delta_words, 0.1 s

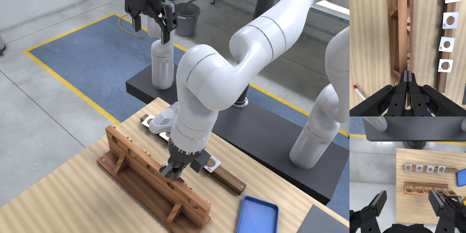R -47 368 639, 0 100 0, 79 0 -61, 85. L 27 571 367, -12 99 10, 66 0 75, 0. Camera 719, 3 73 69, 100 -4 0

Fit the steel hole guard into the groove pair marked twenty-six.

R right 0 L up 15 close 1
